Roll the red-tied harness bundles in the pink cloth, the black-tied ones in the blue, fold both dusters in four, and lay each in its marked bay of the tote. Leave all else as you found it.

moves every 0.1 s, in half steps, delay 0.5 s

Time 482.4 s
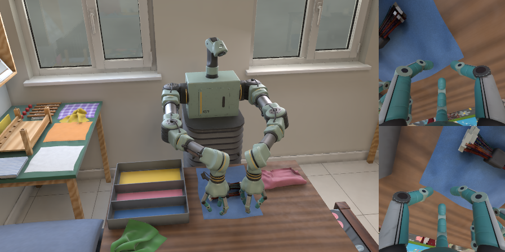C528 R523732505501600500600499509040t500472646i524514647m476514647e477667559 L559732508499600500600501508040t500528647i524486646m476486647e594660569

L502496506
hold
hold
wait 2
Rt500483500i494496501m506496501
hold
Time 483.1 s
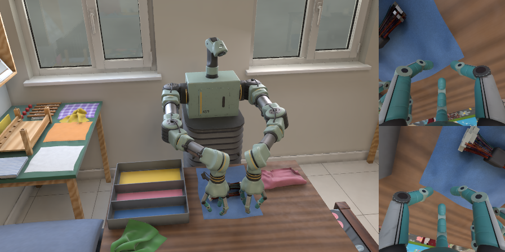C528 R524732505501600500600499508040t500472646i524514647m476514647e477667559 L559732508499600500600501508040t500528647i524486646m476486647e594660569

Rt500483500i494496501m507496501
Rt500491500i492496500m508496500
Ri491495499m509495499
Rt500498500
hold
hold
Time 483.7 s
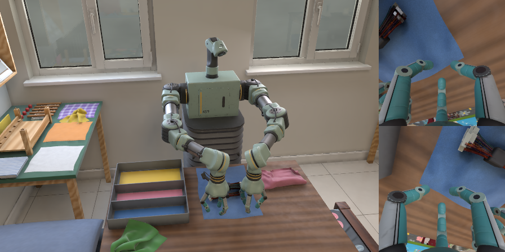C528 R524732505501600500600499508042t500456646i519511648m481511648e477667559 L559732508499600500600501508040t500528647i524486646m476486647e594660569

hold
Lt500516500i494504501m506504501
hold
Lt500516500i494504501m506504501
Lt500509500i493504500m508504500
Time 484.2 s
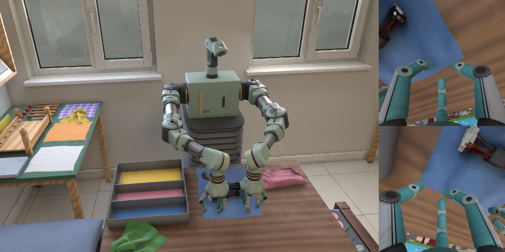C528 R524732505501600500600499508032t500451647i511506647m490506647e477667559 L559732508499600500600501508040t500528647i524486646m476486647e594660569

Li492504499m509505499
Li492504499
hold
hold
hold
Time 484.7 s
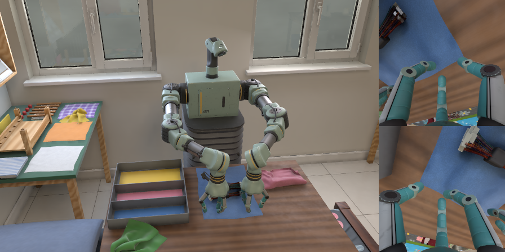C528 R524732505501600500600499508032t500451646i510506647m490506647e477667559 L559732508499600500600501508042t500546647i518490648m482490648e594660569

R499502503 L500502504
R499508503 L502508503
R499518503 L501516502
R498524501 L503522501
R498526501 L501524502
R498524501 L501524502
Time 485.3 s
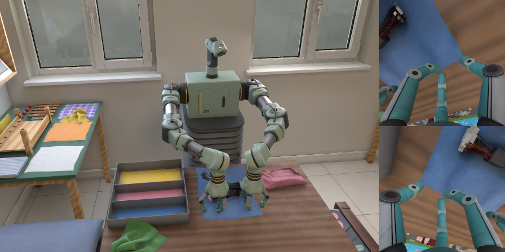C528 R524732505501600500600499508032t500451646i510506647m490506647e477667559 L559732508499600500600501508032t500548647i510494647m490494647e594660569

R499520503 L502522503
R500518504 L500518504
R500512504 L500512504
R500508504 L499508503
L499504503
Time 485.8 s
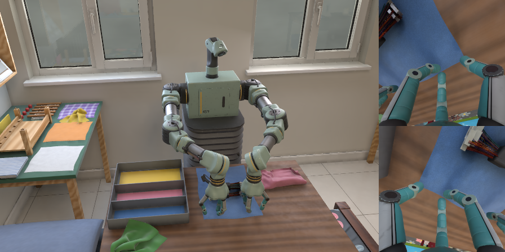C528 R523737505501600500600499508032t500451646i510506647m490506647e478670560 L559736508499600500600501508032t500548647i510494647m490494647e593663569

hold
hold
Lt500489500
Lt500488502
Lt500489503
